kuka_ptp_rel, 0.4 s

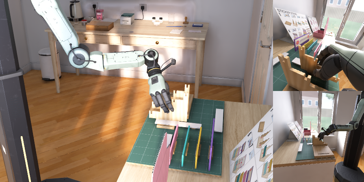R joints 31 18 74 -49 -85 117, 480 -444 84, 21 -40 -89, -76 -65 11, 22, tips 19 35 149, 31 76 150, 8 77 150, -13 49 80. Torso joints 790. Base. Camera -421 -1463 793, 52 74 -42, 81 -58 -2

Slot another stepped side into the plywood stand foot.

PTP_REL {A1 0.00, A2 0.04, A3 -0.11, A4 -0.01, A5 0.04, A6 0.05}
GRIP(11.0)
SET_thumb({thumb_x 0.0, thumb_y 5.9, thumb_z 0.0})
SET_index({index_x 0.0, index_y -4.1, index_z 0.0})
SET_middle({middle_x 0.0, middle_y -4.4, middle_z 0.0})
